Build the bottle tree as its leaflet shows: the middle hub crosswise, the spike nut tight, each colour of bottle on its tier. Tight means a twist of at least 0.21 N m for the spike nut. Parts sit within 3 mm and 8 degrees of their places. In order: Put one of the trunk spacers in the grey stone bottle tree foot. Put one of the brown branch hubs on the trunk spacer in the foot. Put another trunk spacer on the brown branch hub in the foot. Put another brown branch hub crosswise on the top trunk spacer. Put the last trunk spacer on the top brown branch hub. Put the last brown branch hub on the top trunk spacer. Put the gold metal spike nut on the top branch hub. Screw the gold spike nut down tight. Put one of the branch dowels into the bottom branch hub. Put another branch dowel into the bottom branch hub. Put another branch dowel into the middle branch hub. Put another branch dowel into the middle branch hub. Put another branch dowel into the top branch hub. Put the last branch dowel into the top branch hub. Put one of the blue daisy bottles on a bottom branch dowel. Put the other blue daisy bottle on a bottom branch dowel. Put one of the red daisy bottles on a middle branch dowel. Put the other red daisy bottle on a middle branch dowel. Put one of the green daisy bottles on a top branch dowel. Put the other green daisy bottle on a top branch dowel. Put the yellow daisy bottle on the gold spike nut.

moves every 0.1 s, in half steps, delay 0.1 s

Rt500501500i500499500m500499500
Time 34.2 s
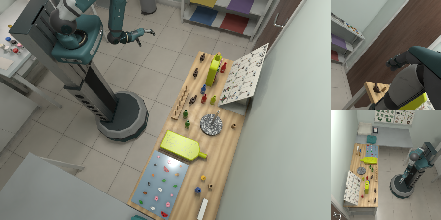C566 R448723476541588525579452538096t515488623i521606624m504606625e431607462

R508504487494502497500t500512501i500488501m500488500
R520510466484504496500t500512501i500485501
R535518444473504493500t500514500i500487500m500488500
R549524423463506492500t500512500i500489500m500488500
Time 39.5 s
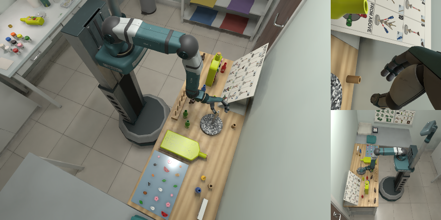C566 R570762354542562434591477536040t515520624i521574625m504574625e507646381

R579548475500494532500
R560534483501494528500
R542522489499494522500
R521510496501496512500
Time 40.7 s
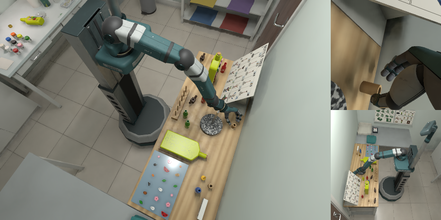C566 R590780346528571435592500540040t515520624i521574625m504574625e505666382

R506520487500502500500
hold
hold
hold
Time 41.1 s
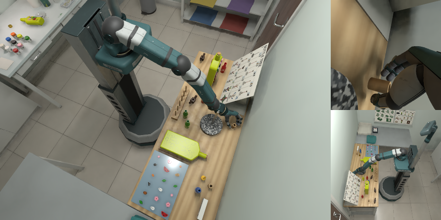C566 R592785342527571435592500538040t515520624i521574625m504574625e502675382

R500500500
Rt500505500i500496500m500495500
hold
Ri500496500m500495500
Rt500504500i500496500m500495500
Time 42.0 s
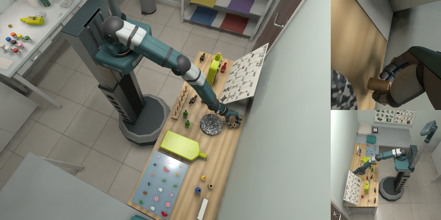C566 R592784342527571435592500538024t515527624i521567625m504565625e502675382

Rt500504500i500496500m500495500
Rt500499500i500495500m500500499
Rt500504499i500499500m500498499
Rt500510498i500497499m500497499
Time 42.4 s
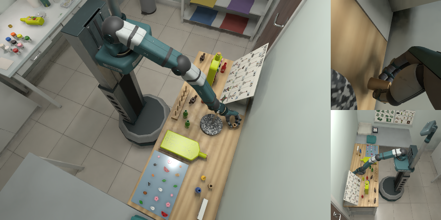C566 R592784342527571435592500538019t515528625i521563626m504562626e502674382

Rt501515496i500494498m500495499
Ri500493497m500495498
R500496500t501514496i499491497m500493497
R500474500
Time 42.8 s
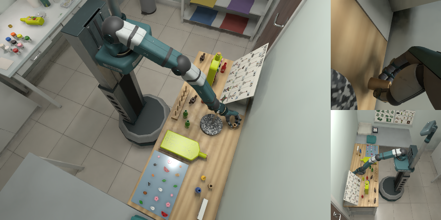C566 R592784342527571435592500538017t515530624i521562625m504562626e502675382

R500444500i499492498
R492414501498500498500
R482396502496500496500
R473384503495500493500
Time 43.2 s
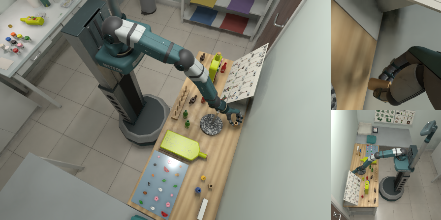C566 R591774343528570434592500539016t515530624i521562625m503561625e506660380

R470380502495498493500
R468378500493500495500
R464378500495500495500
R458380501495500495500
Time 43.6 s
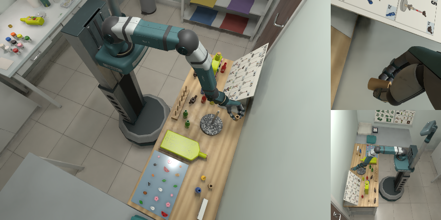C566 R585748344532566432592497540016t515530624i521562625m503561625e506633380

R449386502496502498500
R432398500500504502500
R415416500505508505500
R407444499509510509500
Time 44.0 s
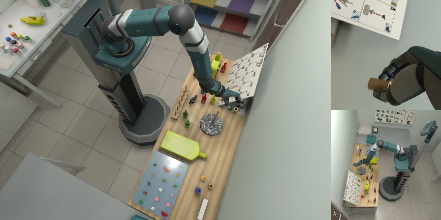C566 R574724345533564430592496539016t515530624i521562625m503561625e499608381

R411472500511510511500
R436500499509508509500
R464516496505506505500
R485514494
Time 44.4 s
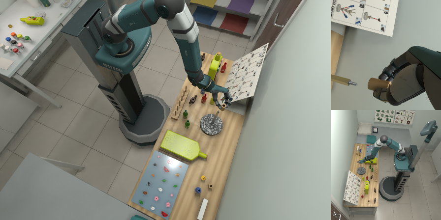C566 R557717346524570433594499533016t515530624i521562625m503561625e491595382

R495506495
hold
hold
hold
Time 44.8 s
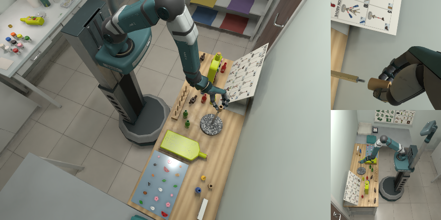C566 R555719346523571433595499532016t515530624i521562625m503561625e491595381

hold
R500506500505502505500
R502512500509504507500
R502522500507504505500
R500530502504502502500
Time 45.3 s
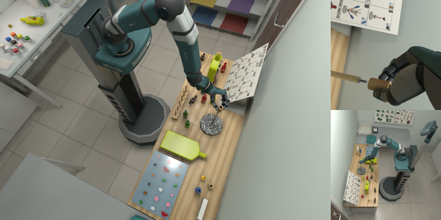C566 R555720346520573435595501530016t515530624i521562625m503561625e491596381

R500530500
R500528500
R500528502
R500532502
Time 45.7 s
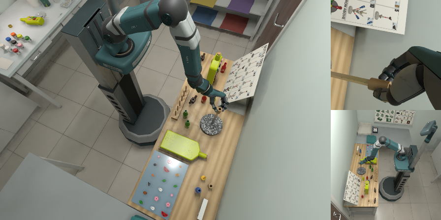C566 R555727346519575436596502530016t515530624i521562625m503561625e494600379

R500540500
R500552500
R500572500
R500594502
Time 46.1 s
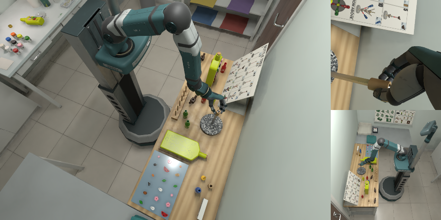C566 R555735346519575436596501530016t515530624i521562625m503561625e497608378

R500608502t500514496m501494498
R500612502
R500606502
R500598502
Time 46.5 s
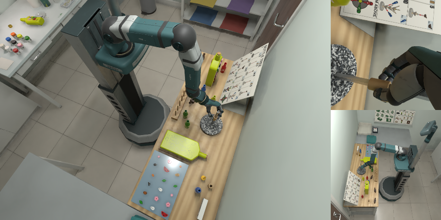C566 R555757346518575436596502529016t515530624i521562625m504561626e503628375

R500576502
R500554502
R500538502
R500530502
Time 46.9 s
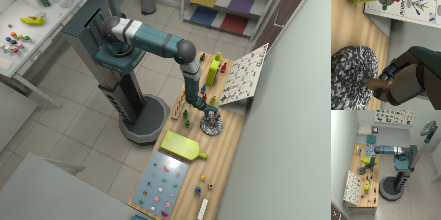C566 R555774346519575436596501529016t515530624i521562625m504561626e505645374

R500516502
hold
hold
hold
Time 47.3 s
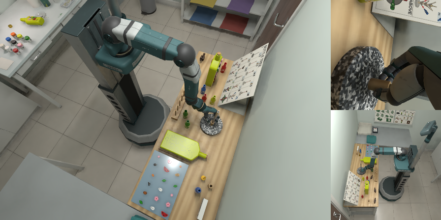C566 R555778346519575436596501530016t515530624i521562625m504561626e505649374

Rt500507498i500496499m500497499
R500498500t501500500i500500501m500499500
Rt500498500i500502500m500502500
R500494500t500496500i500504500m500504500
R500478502494496497500t500495499i500506499m500507499
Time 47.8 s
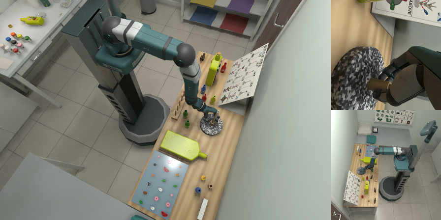C566 R555778346519575436596501530020t515528625i521563626m504563626e505649374

R500462502487492492500t500497500
R498460502485492492500t500499500i500502500m500503500
R498468500489494495500
R500482498t500501500
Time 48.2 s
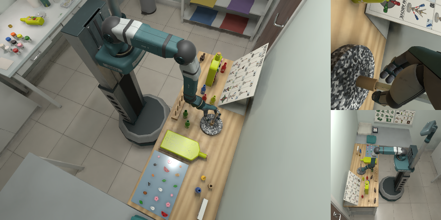C566 R555771346525568431594500534029t515525624i521568625m504569625e505645375

Rm500499500
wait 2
Rt500505500i500495500m500494500
hold
Rt500505500i500494500m500494500
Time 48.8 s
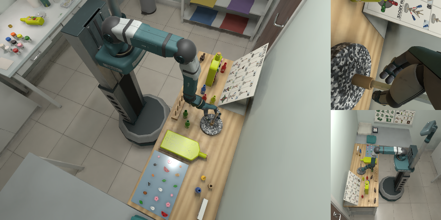C566 R555769346526567431594500535026t515526624i521567626m504567626e505643375

Rt500504500i500494500m500494500
Rt500504500i500494500m500494500
Rt500504500i500494500m500494500
Rt500504500i500494500m500494500
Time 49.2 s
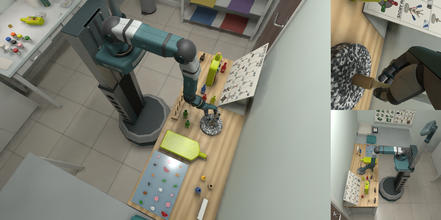C566 R555769346526567431594500535012t515532624i521559626m504559626e505643375

Rt500504500i500499499m500499499
Rt500504499i500495498m500497498
R498500500t501513495i499490496m501494497
Rt502522491i499483494m501490496
Rt502524490i499482493m501489495
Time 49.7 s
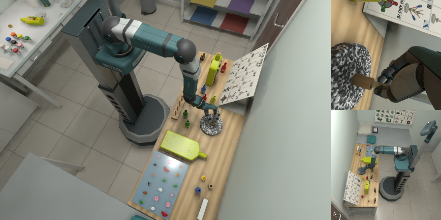C566 R555769346526567431594500535005t516536624i521556625m504556626e505643375

R491500505498500498500i499482492
R477500509
R464500514t503524490i495485493
R460500517500500502500t504524490m500486493
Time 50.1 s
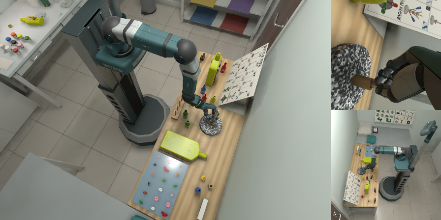C566 R553769347526567430594499535000t514538624i525549624m504557627e505644375

R462498516t505519492i497492497m500482492
R464500512t505518492i499490495m501483492
R473500507t506517492i499488494m503485493
R483498504t506518492i498489495
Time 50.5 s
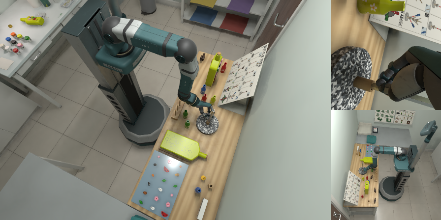C566 R547769350526567430594500535000t512544622i522547623m502558628e505643375

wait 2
Rt508518492m500485493
Rt504509497i502494498m500492497
Rt501500500i500501500m501500500
Rt500498500i499502500m501502500
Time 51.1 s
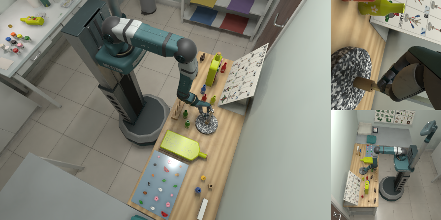C566 R546769351526567430594500535000t509544621i519547624m504558628e505643375

R494498501t500495500i498504500m501504499
Rt502489501i499512501m500507497
Rt504476503i499523502m500515498
R494492513500498500500t505476503i502525502m499518498
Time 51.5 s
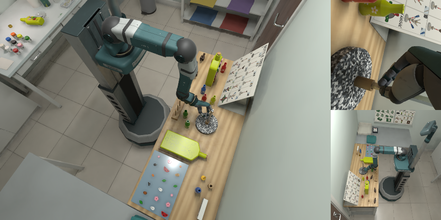C566 R545769351526567430594500535005t509538622i517553624m505564627e505642375

R488480533500494500500t504482501i503519500
R479472556508496497500i503511500
R471470579521500494500i502505500m500501500
R468468599533504494500t501498500
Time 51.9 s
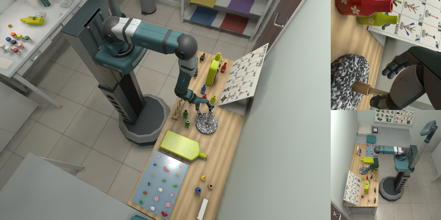C566 R542765358528568432593498537051t514515624i520579625m504581625e506639378

R465470609541508493500
R464474617547510493500
R464476619549508496500
R470480621548508500500
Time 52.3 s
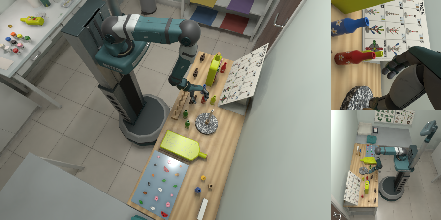C566 R535759381529583453594484530054t515512624i521581626m504581625e509631390

R475492624550508504500
R485504625551508508500
R495518626551510514500
R506530623548510518500
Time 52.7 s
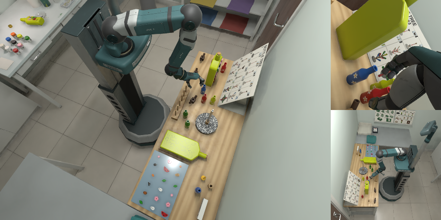C566 R529758408525595484596477516054t515512624i521581626m504581625e511628407

R514544620544512521500
R519550611538514523500
R523550597532514522500
R521542577524512519500
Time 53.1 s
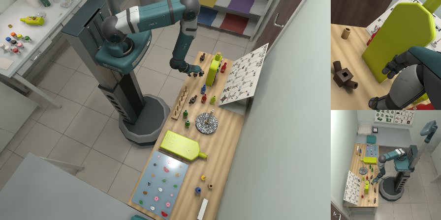C566 R531767434511598514599489502054t515512624i521581626m504581625e510631424

R516530554517510512500
R508518533509506507500
hold
hold
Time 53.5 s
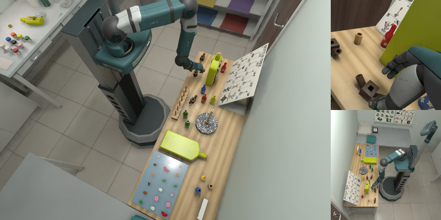C566 R535774446502597526600500493054t515512624i521581626m504581625e509636432

hold
R502518502498498500500
R503536506496494500500
R501544508
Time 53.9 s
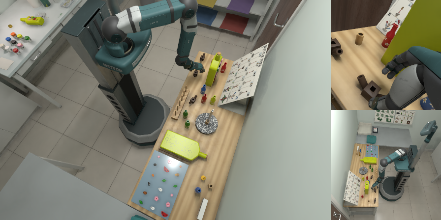C566 R535775447501597526600500494054t515512624i521581626m504581625e509637433

R499542508500496500500
R499534506500498500500
R500524504
R502512502
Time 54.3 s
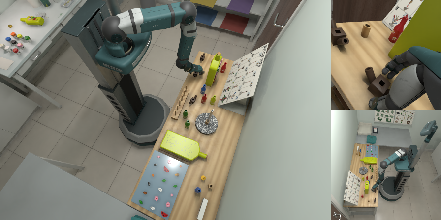C566 R535784449501597525600500497054t515512624i521581626m504581625e509646434

hold
hold
hold
R502498500
R506496501
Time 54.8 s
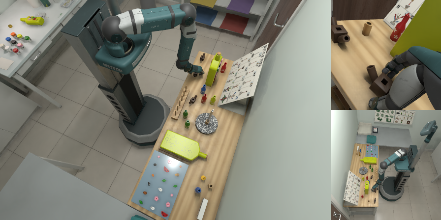C566 R535786449501597525600500497054t515512624i521581626m504581625e509647434

hold
hold
hold
Rt500511500i500489500m500489500
Rt500504500i500498500m500499500
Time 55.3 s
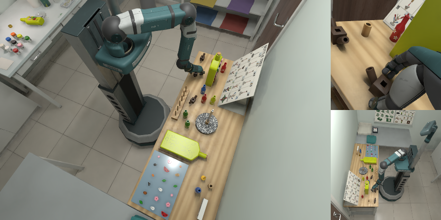C566 R536785449501597525600500497054t515512624i521581626m504581625e509647434

Rt500504500i500497500m500497500
Rt500504500i500495500m500495500
Rt500504500i500494500m500495500
Rt500504500m500495500
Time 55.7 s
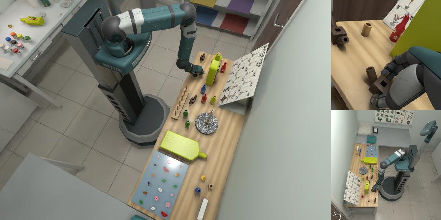C566 R536785449501597525600500497041t515519624i521574626m504575625e509647434

Rt500503499i500497499m500499499
Rt501508499i500494499m500497499
R500500502496494500500t500501500i500498500m500499500
R500500504490486499500t500503499i500497499m500498500
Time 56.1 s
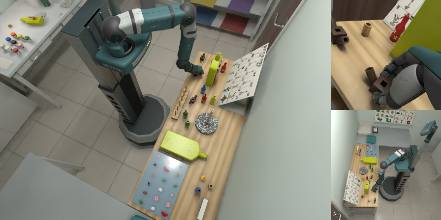C566 R536785449501597525600500497030t515524624i521569625m504570625e509647434

R502500504484478498500t500505499i500495499
R502500504478470497500t500503500i500497500
R499500506474462497500i500497500
R497500506472460495500t500501500i500498500
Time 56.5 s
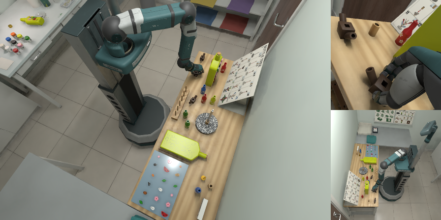C566 R536785450499599514599499512028t515525624i521568625m504568625e509646435

R497502506473458493500
R497502506473458491500t501500500i500499500
R497500506473458487500
R495500505474458485500m500501501
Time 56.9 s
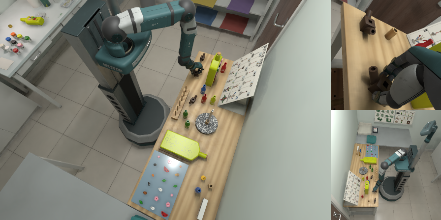C566 R536786450504600493591500542029t515524624i521568626m504568625e508645438

R494502503474458483500t500499500
R494502503476460479500
R494502503477462477500i500500499
R492504501477462475500t500501500i500499500m500499500
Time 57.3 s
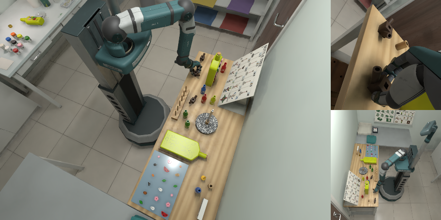C566 R535786450521595478573499568030t516523624i521568626m504569626e507646440

R492504501477464471500
R494504501478466467500
R494506499480468465500
R492506499480472463500
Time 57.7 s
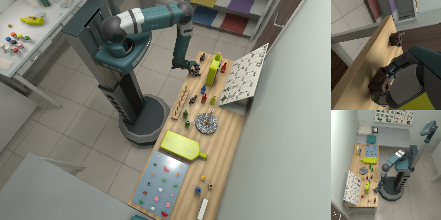C566 R535786450547583471552500585030t516523624i521568626m504569626e506652442

R492506499483474460500
R494506499483478458500
R494506499488484466500
hold
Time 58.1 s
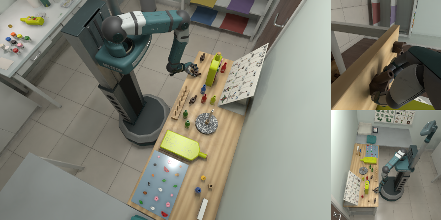C566 R535786450574561473535500594030t516523624i521567626m504568626e503664443

R500500500500500502500
R502498500503504512500
R502498498505506511500
hold
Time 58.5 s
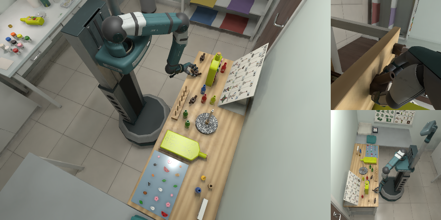C566 R534786450576559473533500594030t516523624i521567626m504568626e503665443

hold
hold
Rt500505499i500497499m500498499
Rt500511498i500493498m500496499
Rt501517496i500489497m500494498
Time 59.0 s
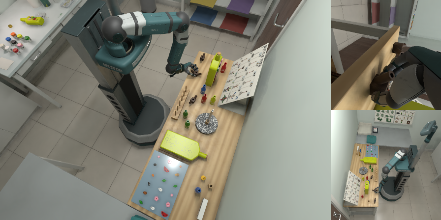C566 R535786450575561473534500594029t515524624i521567626m504568625e503664443

Rt502518495i499488496
R500484500t502518495i499487496m500494498
R500458498
R500434480498502498500
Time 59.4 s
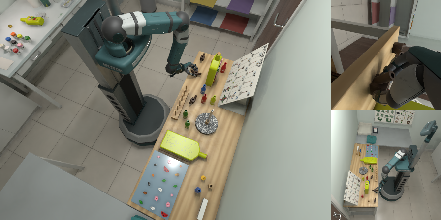C566 R534785450575561473534500594025t515526624i521566625m504566625e503663443

R498422449495508495500
R499420423493512491500
R499422405489516489500
R500426395487518488500
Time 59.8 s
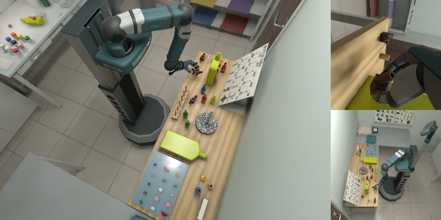C566 R534770441575557467539501592025t515526624i521566625m504566625e507650438

R501428391487520486500
R501426391487522486500
R499426391487522488500
R499428391485522490500
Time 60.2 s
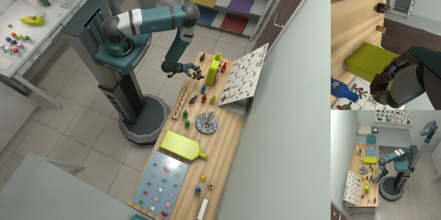C566 R534753419574548453552505586025t515526624i521566625m504566625e511640423

R501428391485522490500
R503428390487524492500
R505430388489526495500
R509432386492528497500
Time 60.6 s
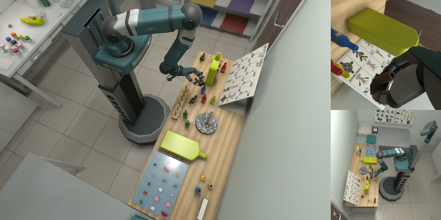C566 R534737396567538437565509575025t515526624i521566625m504566625e511627405

R517436385500528500500
R528444384510532503500
R540452384524534505500
R545460389532536506500
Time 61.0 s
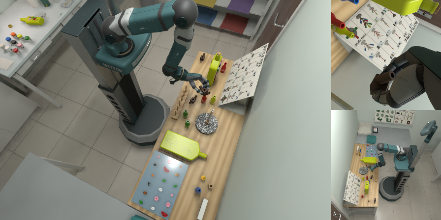C566 R537724372553539424579509560025t515526624i521566625m504566625e503610389

R546470399534534506500
R539486422530526505500
R526506453520518502500
R513514477
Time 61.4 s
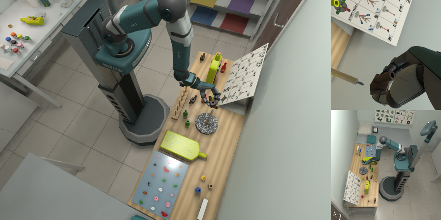C566 R546719351533558425591502541025t515526624i521566625m504566625e493597381

R503510492502502500500
R500502498
hold
hold
